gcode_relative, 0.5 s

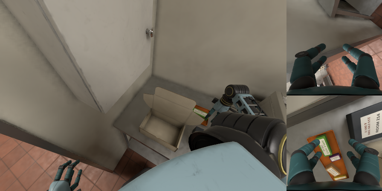R 175 -591 151, 0 1 -100, -19 98 1, 69, tips 19 -43 131, 19 43 131, -19 43 131, -19 -43 131. L 331 199 157, 72 -38 -58, -51 26 -82, 40, tips 19 28 131, 19 -28 131, -19 -28 131, -19 28 131. Base. Head -31 50. Camera 116 -41 753, 54 -33 -77, -52 -85 0

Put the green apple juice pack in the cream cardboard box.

T1 G91 G1 X68.6 Y-24.9 Z55.1 A0.1 B0.3 C12.7 S69.4
T2 G91 G1 X0.4 Y-0.1 Z-0.1 A0.0 B0.0 C0.0 S40.4
